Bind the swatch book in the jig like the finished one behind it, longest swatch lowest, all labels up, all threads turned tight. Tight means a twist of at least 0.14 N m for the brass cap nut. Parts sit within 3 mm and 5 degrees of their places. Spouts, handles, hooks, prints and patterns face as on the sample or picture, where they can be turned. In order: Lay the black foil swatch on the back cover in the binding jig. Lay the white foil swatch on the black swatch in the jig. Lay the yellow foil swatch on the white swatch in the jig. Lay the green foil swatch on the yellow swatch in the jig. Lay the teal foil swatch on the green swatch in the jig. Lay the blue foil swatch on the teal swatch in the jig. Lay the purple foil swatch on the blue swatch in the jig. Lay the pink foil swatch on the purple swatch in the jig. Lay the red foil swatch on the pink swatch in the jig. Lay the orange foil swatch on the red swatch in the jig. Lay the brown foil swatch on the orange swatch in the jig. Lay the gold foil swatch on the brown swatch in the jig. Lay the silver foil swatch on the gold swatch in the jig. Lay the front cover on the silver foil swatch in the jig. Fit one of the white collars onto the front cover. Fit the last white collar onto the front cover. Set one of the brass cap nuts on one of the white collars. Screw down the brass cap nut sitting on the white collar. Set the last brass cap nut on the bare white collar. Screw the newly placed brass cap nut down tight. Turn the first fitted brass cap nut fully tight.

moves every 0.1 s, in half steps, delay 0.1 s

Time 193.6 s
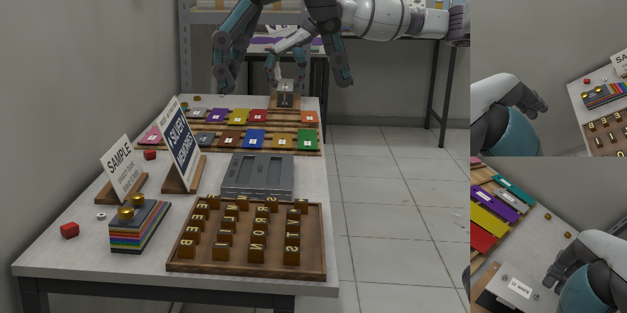C519 R539584662501600504401501513045t521524653i530589655m506589655e677539669 L513527409500600500600500505119t522514652i530370654m506370654e628484336

R498536500
R500536500
R500532500t500503500
R500520500t500501500i500499500m500499500
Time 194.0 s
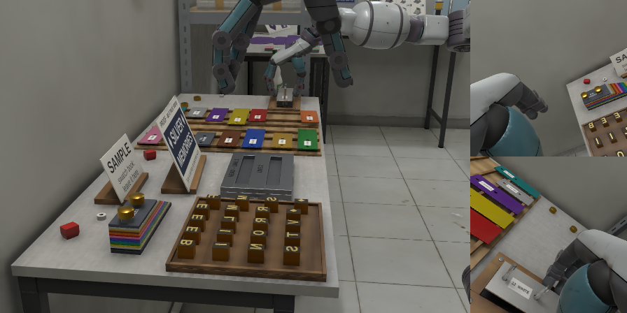C519 R539592663501600504401501512045t521524653i530589655m506589655e677543668 L513527409500600500600500505119t522514652i530370654m506370654e628485336

Rt500499500i500501500m500501500
hold
Rt500499500i500501500m500502500
Rt500499500i500502500
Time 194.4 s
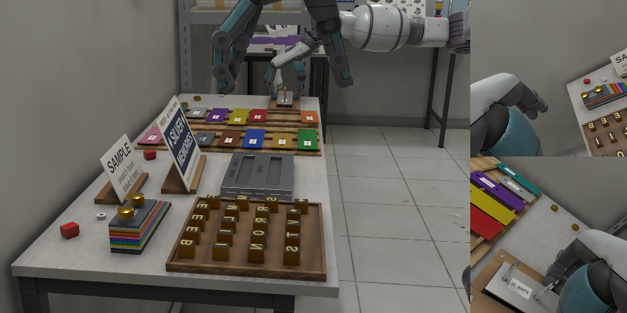C519 R539593663501600504401501513047t521522653i530590655m506590655e677544667 L513527409500600500600500505119t522514652i530370654m506370654e628485336

Rt500496500i500506500m500506500
Rt500497500
Rt500499500
hold
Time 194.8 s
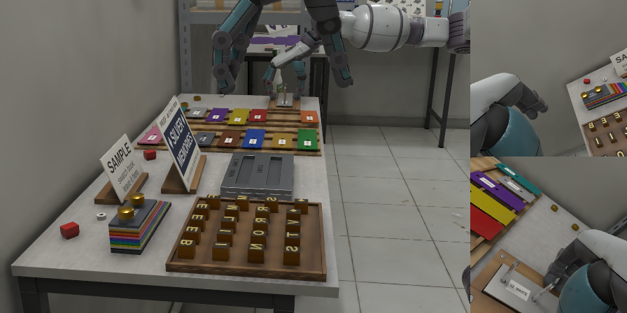C519 R539593663501600504401501513055t521520653i530595655m506595655e677544667 L513527409500600500600500505119t522514652i530370654m506370654e628485336

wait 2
R500482500
R500460500
R500434498
R496420491t500501500i500499500
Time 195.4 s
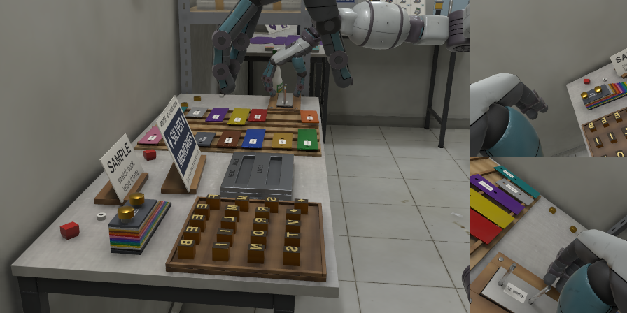C519 R539589663501600504401501513055t521520653i530596655m506596655e677542668 L513527409500600500600500505119t522514652i530370654m506370654e628485336

R480422468500500502500m500499500
R460440444499500504500
R445472427497500505500t500501500
R437498419497500505500
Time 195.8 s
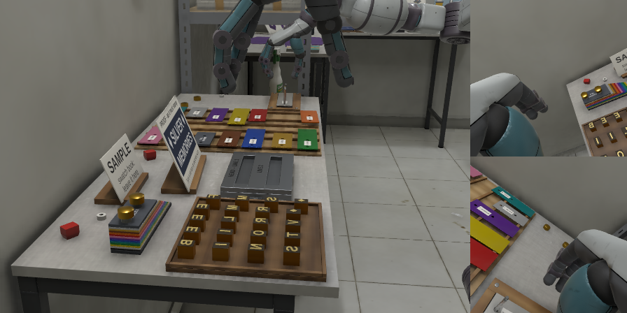C519 R534574656499600504401499513054t521521653i530595655m506595655e671537670 L513527409500600500600500505119t522514652i530370654m506370654e628485336

R436520415498498507500
R436528417498498507500
R439538418498498507500
R442544422499500506500
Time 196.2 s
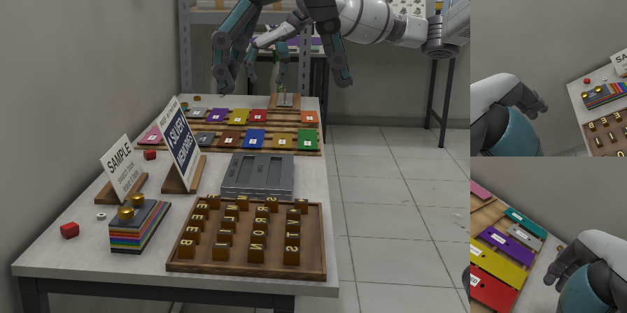C519 R521577639496600502401496512053t521521653i530595655m506595655e656550665 L513527409500600500600500505119t522514652i530370654m506370654e628485336

R447546426499500506500
R451542436
R464532453
R475522467
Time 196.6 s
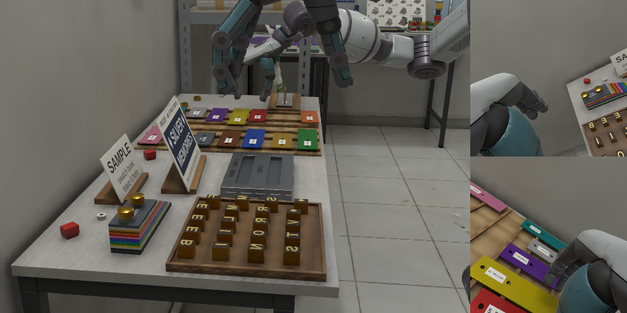C519 R509586623493600501401492512053t521521653i530595655m506595655e644562655 L513527409500600500600500505119t522514652i530370654m506370654e628485336

R488510484
R497504495
hold
hold
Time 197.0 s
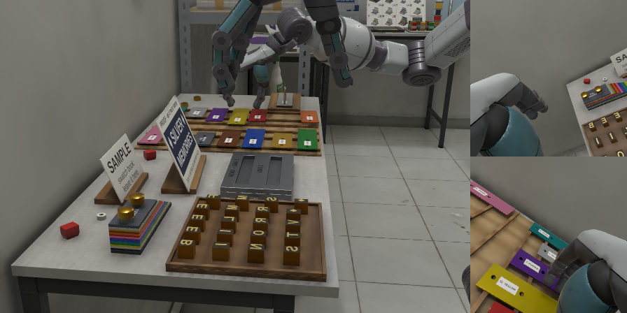C519 R505589619492600501401492512053t521521653i530595655m506595655e640566652 L513527409500600500600500505119t522514652i530370654m506370654e628485336

hold
R502504500
R504508501
R504510501
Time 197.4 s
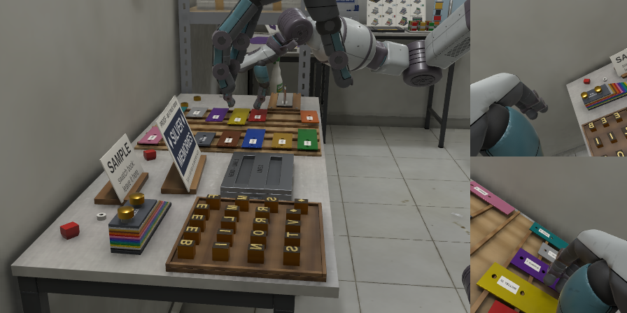C519 R506589619492600501401492512053t521521653i530595655m506595655e640566652 L513527409500600500600500505119t522514652i530370654m506370654e628485336

R502510501
R500508500
R500506498
R500506498
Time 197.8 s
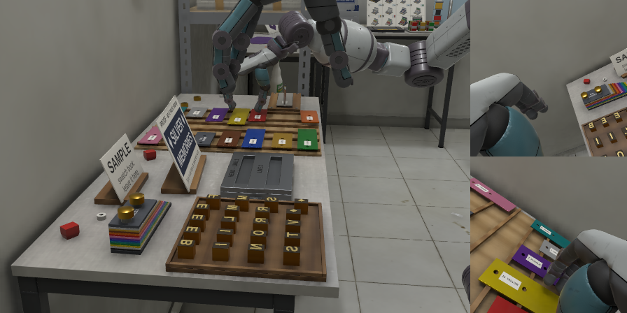C519 R506591619492600501401492512053t521521653i530595655m506595655e641566652 L513527409500600500600500505119t522514652i530370654m506370654e628485336

R500506500
R500504502
R500504500
R500504500
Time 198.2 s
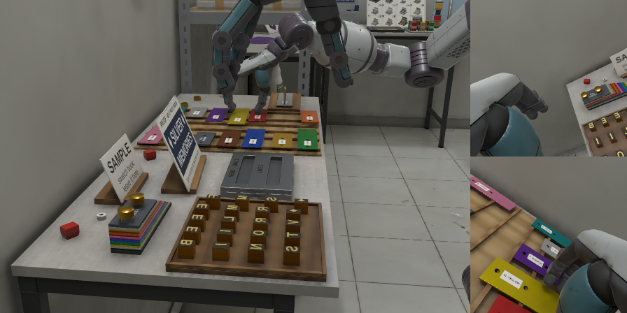C519 R506592619492600501401492512053t521521653i530595655m506595655e642567652 L513527409500600500600500505119t522514652i530370654m506370654e628485336

R500500500
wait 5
R500502500
R502504500
R510504498
R518504498
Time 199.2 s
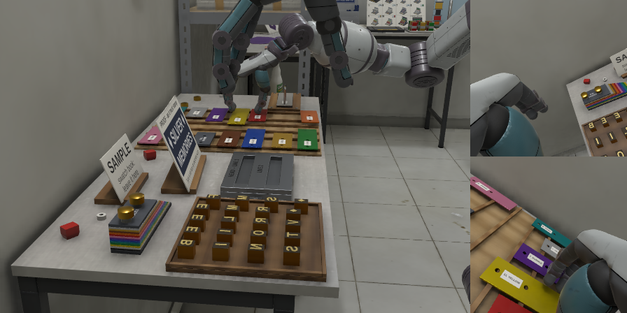C519 R507592619492600501401492512052t521522653i530595655m506595655e642567652 L513527409500600500600500505119t522514652i530370654m506370654e628485336

R522504499
R520504497t501498501
R514504497
R508504498
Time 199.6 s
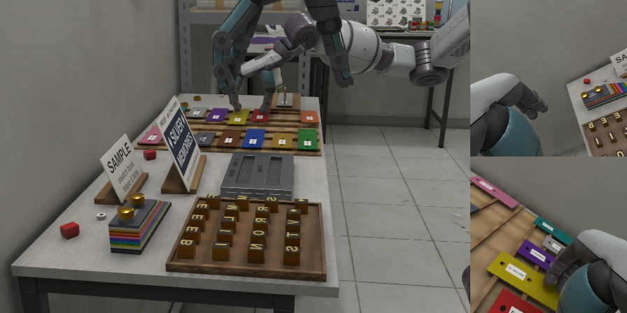C519 R511592618492600501401492512052t521523653i530595655m506595655e645566653 L513527409500600500600500505119t522514652i530370654m506370654e628484336

R504498499t500498500
R498490500t500501500i500498500m500498500
R479488499499500496500t500504500i500497500m500499500
R462490497498500492500t500504499
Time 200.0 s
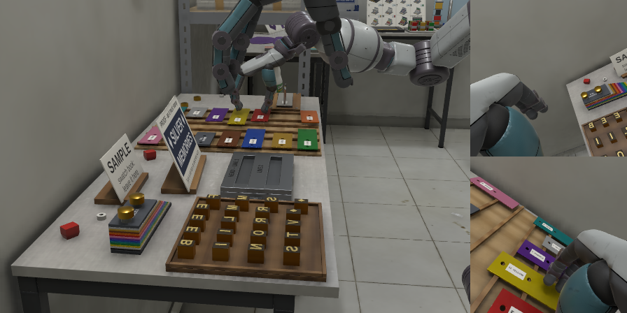C519 R511591618492600501401492512052t522522654i530594655m506594655e646566653 L513527409500600500600500505119t522514652i530370654m506370654e628485336

R456494496500500492500t500501500i500499500m500499500
R460496497500500492500
R477496497
R492496500
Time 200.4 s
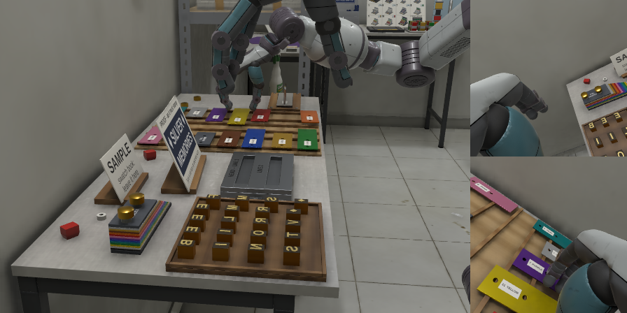C519 R502590618499600500401499512048t522524654i530592655m506593655e635566650 L513527409500600500600500505119t522514652i530370654m506370654e628485336

hold
hold
R498510500t500502500i500498500m500498500
R496518501498500499500t500503500m500499500
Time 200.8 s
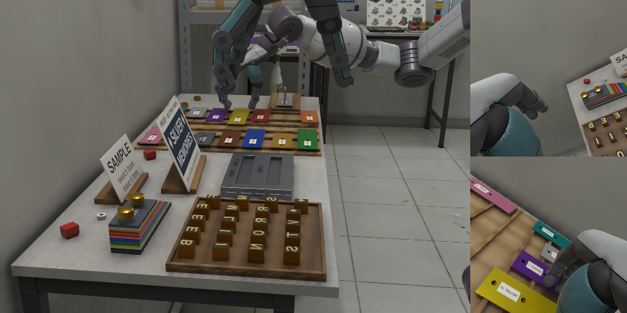C519 R502590618499600500401499512048t522524654i530592655m506593655e633566650 L513527409500600500600500505119t522514652i530370654m506370654e628485336

R498520500t500504499i500497499
R499514502t500499500i500501500
R500510500
Ri500503500m500501500
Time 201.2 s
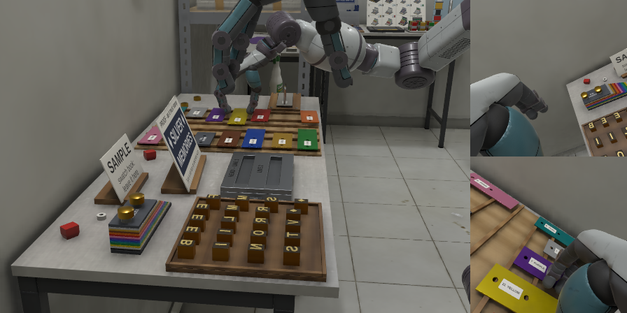C519 R502593618499600499401500512045t522526653i530590654m506592655e633567649 L513527409500600500600500505119t522514652i530370654m506370654e628485336

R502506500t500498500i500502500
R502508500m500501500
R502514500
R500518500
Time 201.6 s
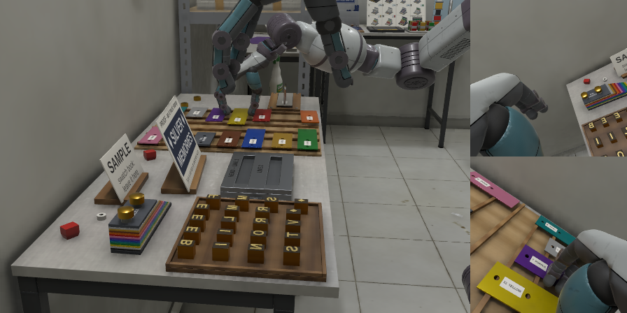C519 R502594618499600500401499512048t521524653i530592655m506592654e634567649 L513527409500600500600500505119t522514652i530370654m506370654e628484336

R500518500
Rt500504500i500498500m500498501
Rt500508500i500493500m500494501
Rt500512500i500490500m500490500
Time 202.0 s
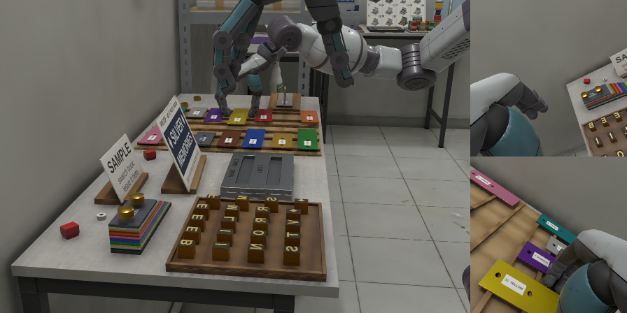C519 R502596618499600500401499512047t521523654i530591655m506591655e635568649 L513527409500600500600500505119t522514652i530370654m506370654e628484336

Rt500502500i500499500m500499500
Rt500505499m500500499
hold
hold
R500504500
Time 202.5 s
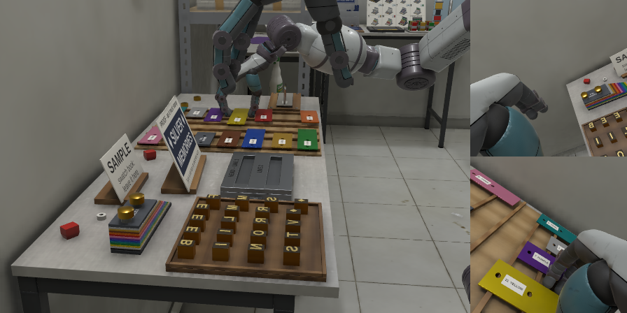C519 R502596618500600499401500512045t521524654i530590655m506589655e634568649 L513527409500600500600500505119t522514652i530370654m506370654e628485336

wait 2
R500496500
R500482500
R500462502
R502440501
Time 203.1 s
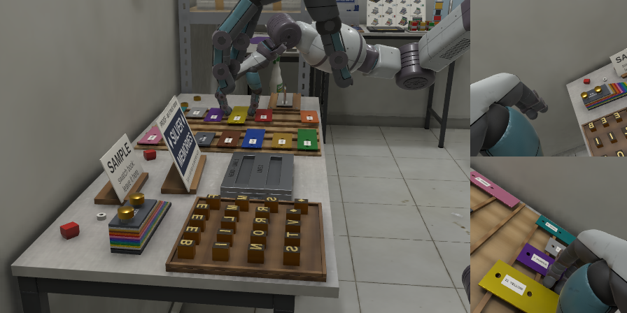C519 R502593618499600499401500512045t521525654i530590655m506590655e634568649 L513527409500600500600500505119t522514652i530370654m506370654e628485336

R509424510
R518416524
R531422542
R540434556
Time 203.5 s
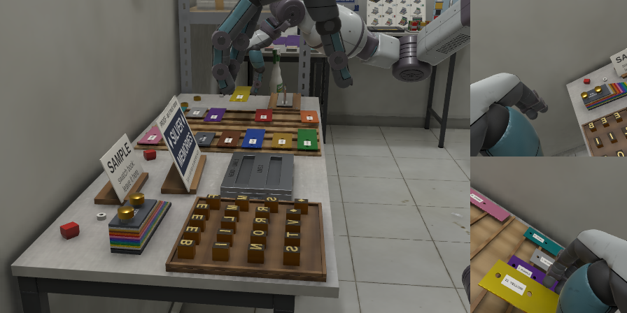C519 R505577621499600500401499512045t521525654i530590655m506590655e633562653 L513527409500600500600500505119t522514652i530370654m506370654e628485336

R550454570
R556470577
R557486581500500500500
R557494583
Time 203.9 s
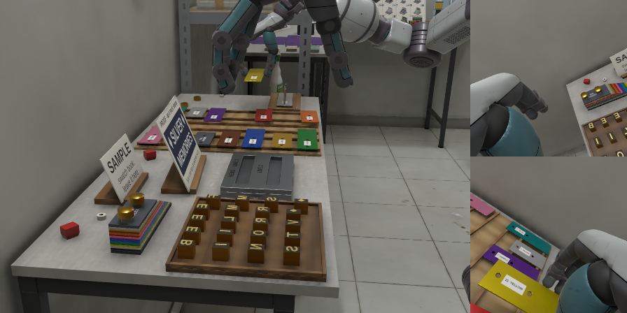C519 R515568636499600500401499512045t521525654i530590655m506590655e643553661 L513527409500600500600500505119t522514652i530370654m506370654e628484336

R559500582
R559502582
R556504577
R550504570
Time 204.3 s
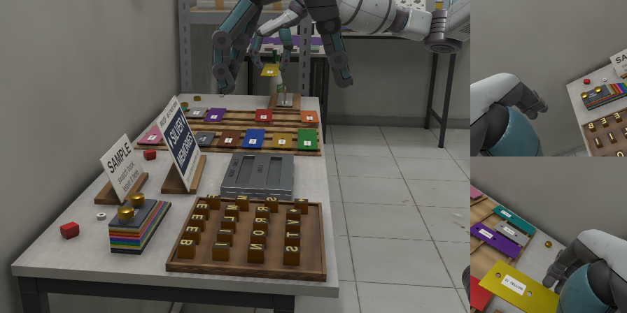C519 R528568654499600500401499512045t521525654i530590655m506590655e661544668 L513527409500600500600500505119t522514652i530370654m506370654e628484336

R541502558
R529502542
R517502527
R507502511e509490504
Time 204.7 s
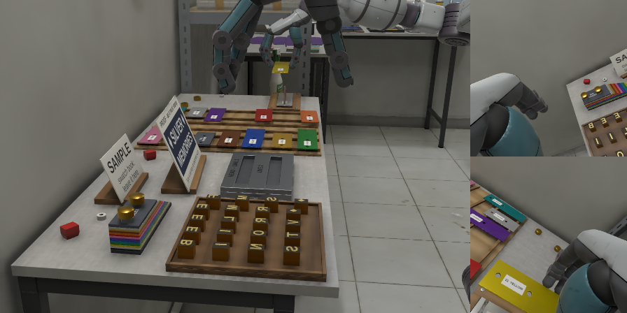C519 R536569665499600499401499512045t521525654i530590655m506590655e673538670 L513527409500600500600500505119t522514652i530370654m506370654e628484336

Re503490503
hold
hold
R508516500498500500500
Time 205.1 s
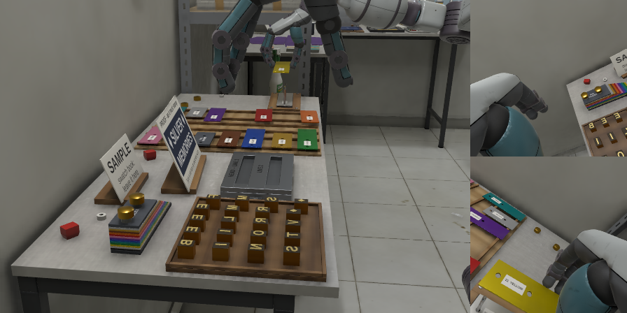C519 R536568665499600500401499512045t521525654i530590655m506590655e674537670 L513527409500600500600500505119t522514652i530370654m506370654e628484336

R514530499499498502500
R514538499499498502500
R512538499
R506532499
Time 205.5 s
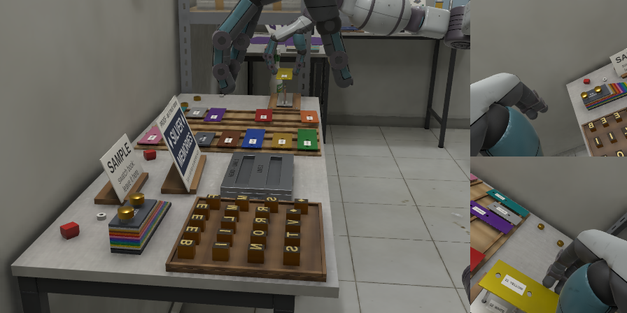C519 R539575665498600498401498511045t521525654i530590655m506590655e677541669 L513527409500600500600500505119t522514652i530370654m506370654e628484336

R501526498
R500518500
R500512502
hold
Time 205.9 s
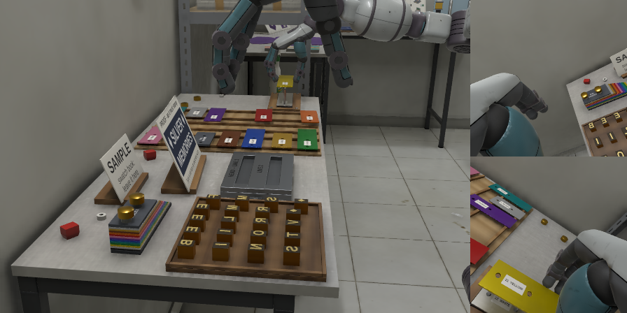C519 R539580665498600498401498511045t521525654i530590655m506590655e678544667 L513527409500600500600500505119t522514652i530370654m506370654e628484336

R500502500
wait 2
R500502500
R502504500500502502500
R502510500
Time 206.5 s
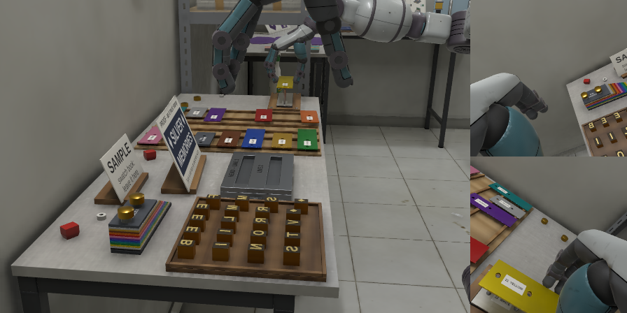C519 R539580665498600498401498511045t521525654i530590655m506590655e678544667 L513527409500600500600500505119t522514652i530370654m506370654e628484336

R502514500
R500524500
R500534500
R500536500
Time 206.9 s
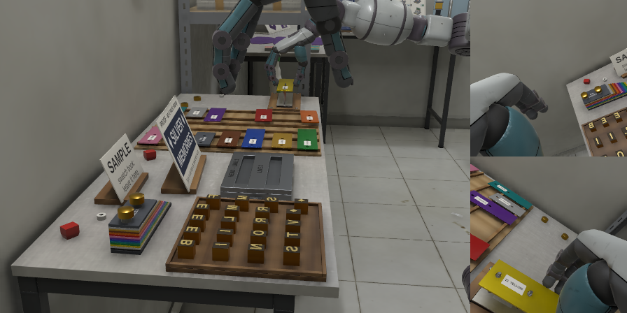C519 R539583665497600499401497512045t521525654i530590655m506590655e679546666 L513527409500600500600500505119t522514652i530370654m506370654e628484336

R500534500
R500532500
R500528498t500502500
R500516500t500501500i500499500m500499500
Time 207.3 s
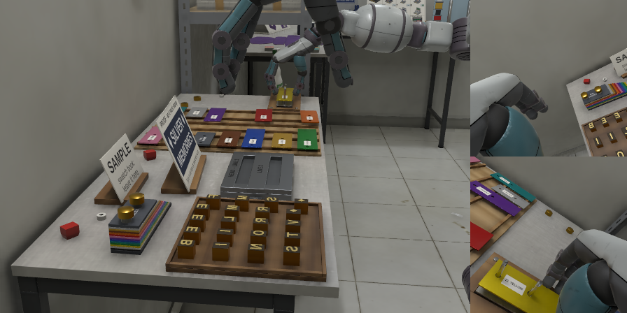C519 R539591665497600499401497512045t521525654i530590655m506590655e680549664 L513527409500600500600500505119t522514652i530370654m506370654e628484336

R500506500t500499500i500501500m500501500
hold
Rt500499500i500502500m500501500
Rt500498500i500502500m500502500
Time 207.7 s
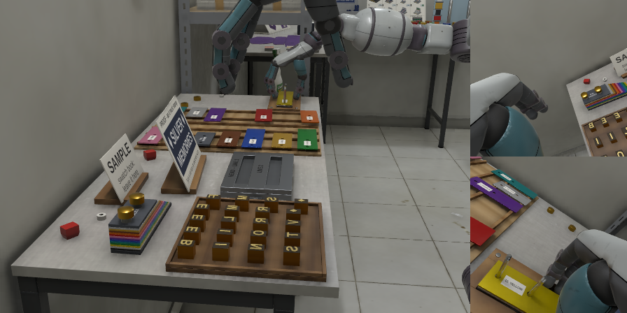C519 R539593665497600499401497512046t521523654i530590655m506590655e680550664 L513527409500600500600500505119t522514652i530370654m506370654e628484336

Rt500496500i500505500m500506500
hold
Rm500503500
hold
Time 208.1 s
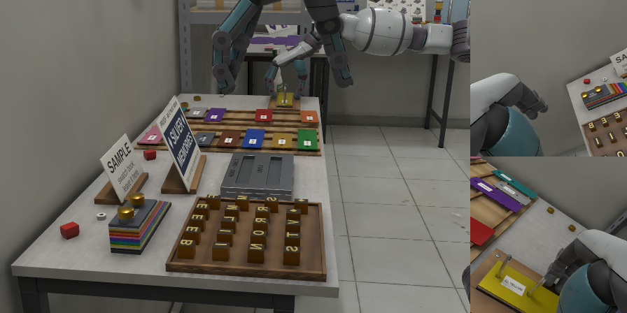C519 R539593665497600499401497512054t521520654i530595655m505595655e680550664 L513527409500600500600500505119t522514652i530370654m506370654e628484336

hold
hold
R500482500
R500460500
R500434498
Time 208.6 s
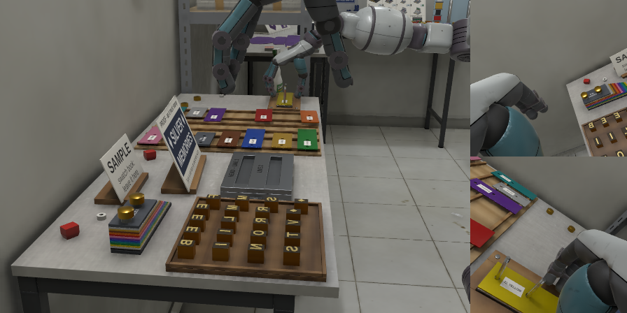C519 R539591665497600499401497512056t521520654i530596655m505596655e680550664 L513527409500600500600500505119t522514652i530370654m506370654e628484336

R502420491
R504422464
R504436433t500503500i500498500m500497500
R504462408500500498500t500505499m500498499
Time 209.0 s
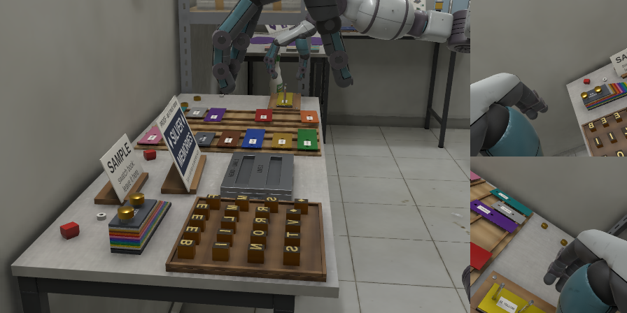C519 R540575660497600499401497512056t521520654i530596655m505596655e679543667 L513527409500600500600500505119t522514652i530370654m506370654e628484336

R504484398t500502500
R505500394i500499500
R505504394t500499500e474520494
R504504392e467526492
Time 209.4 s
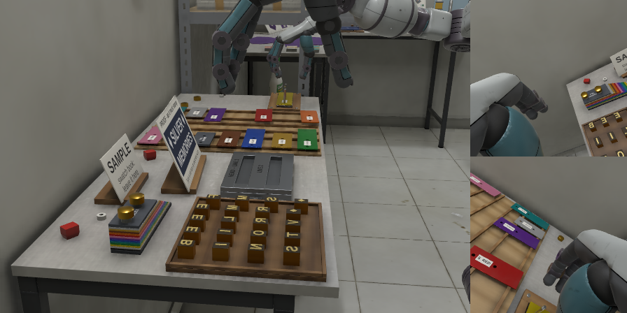C519 R541572638497600499401497512051t521522654i530594655m506594654e676543668 L513527409500600500600500505119t522514652i530370654m506370654e628485336

R504504392500498498500e460530489
R505502394
R505504394
R504504392
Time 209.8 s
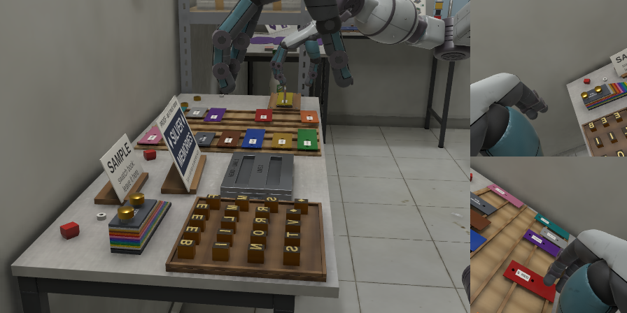C519 R542572616498600500401498512051t521522653i530594655m506594654e668549665 L513527409500600500600500505119t522514652i530370654m506370654e628485336

R504506392
R505508394500500498500
R505510394
R505518396
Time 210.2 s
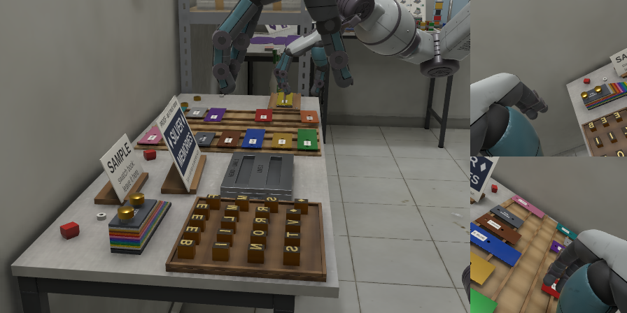C519 R543574593498600500401498512051t521522653i530594655m506594654e655560659 L513527409500600500600500505119t522514652i530370654m506370654e628485336

R504528398
R505538402
R503544404
R503546413
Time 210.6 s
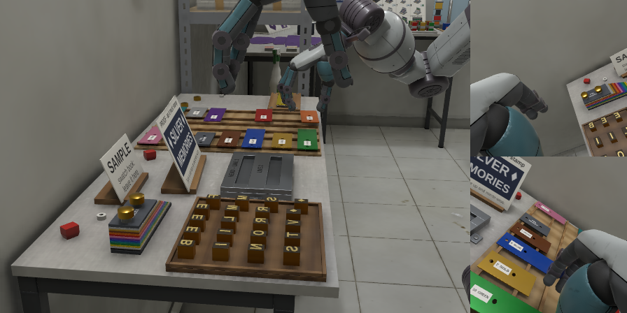C519 R544580571499600500401499512051t521522653i530594655m506594654e642573647 L513527409500600500600500505119t522514652i530370654m506370654e628485336

R504542423
R502532442
R502522458
R501512479500500500500
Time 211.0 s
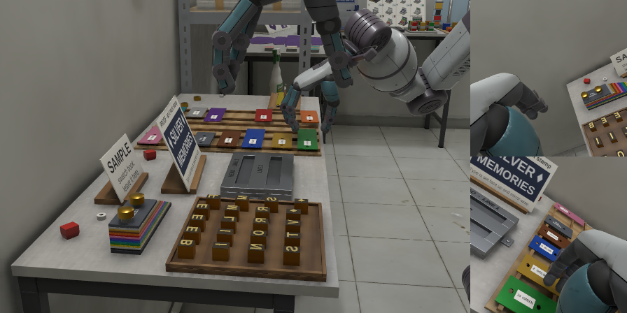C519 R544588557499600500401499512051t521522653i530594655m506594654e637583635 L513527409500600500600500505119t522514652i530370654m506370654e628485336

hold
hold
hold
R497508503
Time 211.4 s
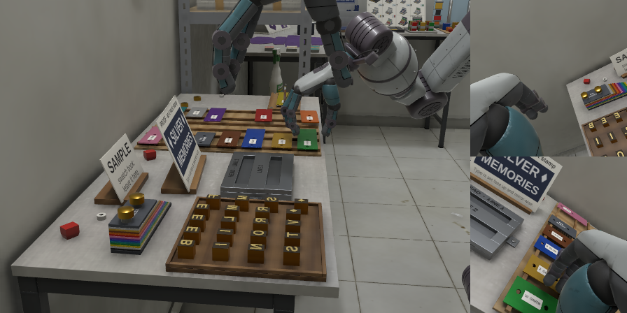C519 R545589555499600500401499512051t521522653i530594655m506594654e636585633 L513527409500600500600500505119t522514652i530370654m506370654e628485336

R493516504
R493518504
R496514501
R498510500
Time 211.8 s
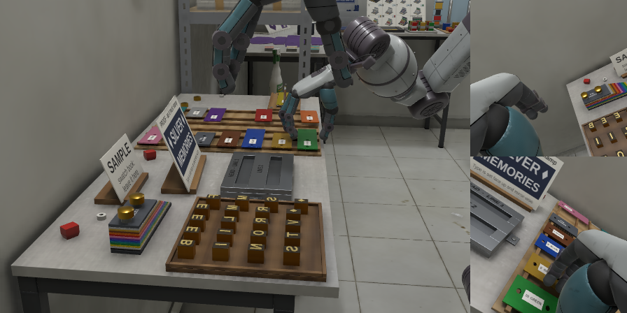C519 R543592556499600500401499512051t521522653i530594655m506594654e637585633 L513527409500600500600500505119t522514652i530370654m506370654e628485336

R498506500
R496506501
R494510501
R496514501
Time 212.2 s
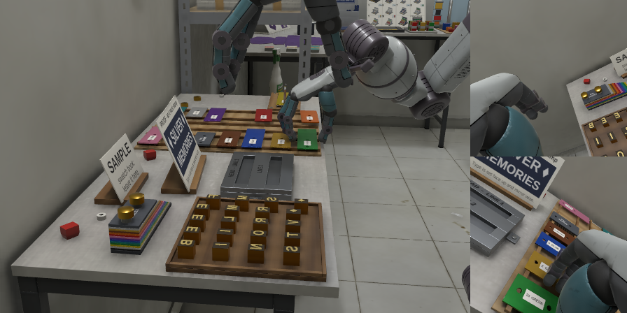C519 R543594556499600500401499512051t521522653i530594655m506594654e638585633 L513527409500600500600500505119t522514652i530370654m506370654e628485336

R500516500m500500501
R500512500e503496503
R500506500
hold
